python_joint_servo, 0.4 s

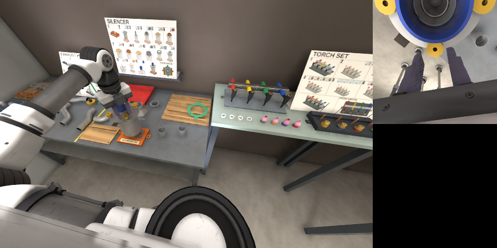R joints -98 102 78 100 76 99 117, 582 355 227, 0 0 -100, 85 -53 -1, 35. Torso joints 560. Base. Head 11 49. Camera 246 15 609, 65 13 -75, 20 -98 0
arm.servo_j([-1.704, 1.785, 1.363, 1.750, 1.323, 1.736, 2.038])
arm.gripper.move(0.035)
torso.move(0.560)
base.move(0.000, 0.000, 0.000)
head.move(0.199, 0.848)

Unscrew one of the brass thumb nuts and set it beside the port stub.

arm.servo_j([-1.681, 1.725, 1.346, 1.736, 1.382, 1.772, 2.820])
torso.move(0.561)
head.move(0.198, 0.848)
